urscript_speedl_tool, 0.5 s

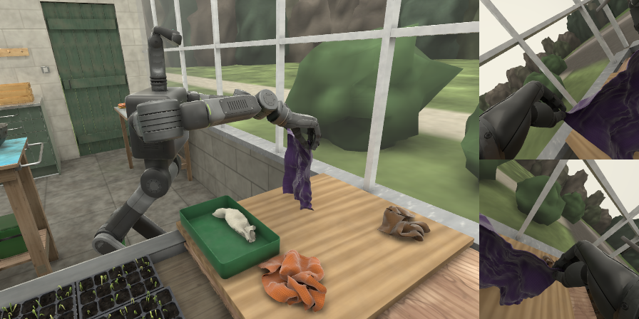R 215 297 881, 33 94 9, 91 -34 23, 0, tips 14 40 125, 22 52 126, 4 49 126, -13 47 121, -28 49 109. L 186 297 1135, 53 85 -3, -85 53 5, 0, tips 14 -41 125, 22 -53 126, 4 -52 125, -13 -47 122, -28 -49 109. Base. Camera 1379, -1 36 93, 100 4 0

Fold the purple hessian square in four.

speedl(in_tool([-0.056, -0.058, -0.019, 0.00, -0.06, 0.15]), a=5) # right
rq_move(255) # right
set_thumb([0.000, 0.000, 0.000]) # right
set_index([0.000, 0.000, 0.000]) # right
set_middle([0.000, 0.000, 0.000]) # right
set_ring([0.000, 0.000, 0.000]) # right
set_little([0.000, 0.000, 0.000]) # right
speedl(in_tool([0.067, 0.001, 0.000, 0.01, 0.08, 0.13]), a=5) # left
rq_move(255) # left
set_thumb([0.000, 0.000, 0.000]) # left
set_index([0.000, 0.000, 0.000]) # left
set_middle([0.000, 0.000, 0.000]) # left
set_ring([0.000, 0.000, 0.000]) # left
set_little([0.000, 0.000, 0.000]) # left
set_base([-0.002, -0.016, 0.159])
